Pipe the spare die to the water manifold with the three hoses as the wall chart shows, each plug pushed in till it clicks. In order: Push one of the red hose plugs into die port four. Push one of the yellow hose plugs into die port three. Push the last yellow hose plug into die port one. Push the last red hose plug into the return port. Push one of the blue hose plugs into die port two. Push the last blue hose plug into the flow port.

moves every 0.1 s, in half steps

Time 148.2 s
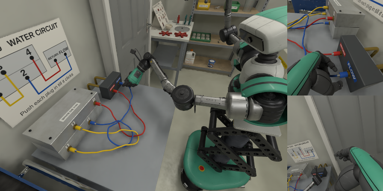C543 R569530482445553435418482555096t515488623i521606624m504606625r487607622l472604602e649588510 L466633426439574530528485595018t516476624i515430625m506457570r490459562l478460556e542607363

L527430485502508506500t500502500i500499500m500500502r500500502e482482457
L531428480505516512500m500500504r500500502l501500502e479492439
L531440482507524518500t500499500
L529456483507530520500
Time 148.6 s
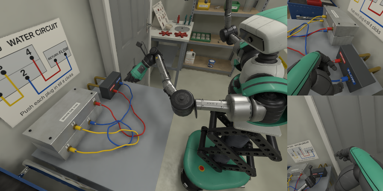C543 R569530482445553435418482555096t515488623i521606624m504606625r487607622l472604602e649588510 L472620424437568539540485590021t516478624i515428625m506457574r490459565l479461559e538605351

L527464487509530520500r500501501l500500501
L525472487511530519500
L527474489513530519500
L529478487513530517500
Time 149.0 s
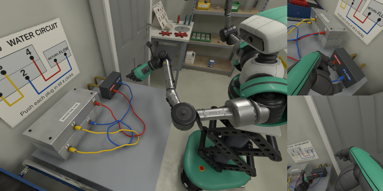C543 R569530482445553435418482555096t515488623i521606624m504606625r487607622l472604602e649588510 L479612421440553560563486576021t516478624i515428625m506457574r490460566l478461560e537609331

L531482486513528515500e506506428
L531488488511520511500
L528492493506512506500
L518496497502506502500
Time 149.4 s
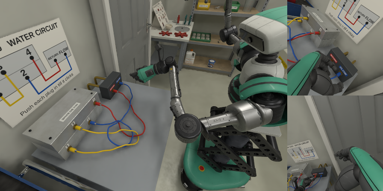C543 R569530481445553435418482555096t515488623i521606624m504606625r487607622l472604602e649588510 L485609420445545570573486567021t516478624i515428625m506457574r490460566l478461560e538610324

hold
L500500500
hold
L500500498
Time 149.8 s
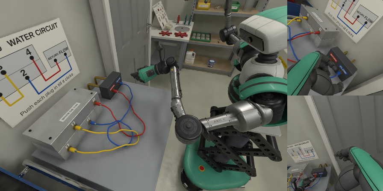C543 R569530482445553435418482555096t515488623i521606624m504606625r487607622l472604602e649588510 L485609420445545570574486566021t516478624i515428625m506457574r490460566l478461560e538610323

hold
hold
hold
hold
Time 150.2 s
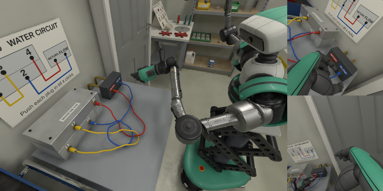C543 R569530482445553435418482555096t515488623i521606624m504606625r487607622l472604602e649588510 L485609420445545570574486566021t516478624i515428625m506457574r490460566l478461560e538610323

hold
hold
hold
hold
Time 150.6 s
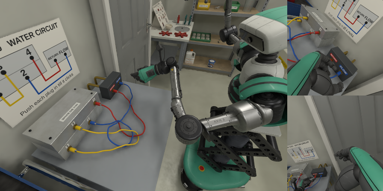C543 R569530482445553435418482555096t515488623i521606624m504606625r487607622l472604602e649588510 L485609419445545570574486566021t516478624i515428625m506457574r490460566l478461560e538610323

done
